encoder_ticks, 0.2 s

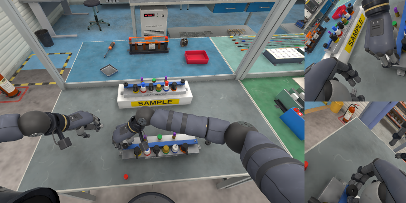R joints 55 4 -89 85 74 -53 -32, 355 168 68, 0 0 -100, -29 96 0, 16, tips 13 30 124, 24 61 125, 5 60 125, -10 40 62, -21 40 56. L joints 11 93 -46 134 44 -29 34, 361 300 153, 0 0 -100, -86 51 0, 25, tips 15 -27 125, 23 -67 125, 6 -67 125, -10 -40 66, -21 -39 59. Torso joints 849. Base. Camera 126 11 694, 62 8 -78, 14 -99 0
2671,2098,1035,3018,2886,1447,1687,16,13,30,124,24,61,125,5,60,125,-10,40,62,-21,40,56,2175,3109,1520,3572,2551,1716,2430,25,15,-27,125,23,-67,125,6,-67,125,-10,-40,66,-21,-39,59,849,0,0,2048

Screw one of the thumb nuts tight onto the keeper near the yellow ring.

2647,2122,1037,3084,2718,1466,1935,1,19,57,114,21,47,120,5,47,119,-10,40,59,-20,40,55,2175,3109,1520,3572,2552,1715,2429,25,15,-27,125,23,-67,125,7,-67,126,-10,-40,66,-22,-39,59,849,0,0,2048
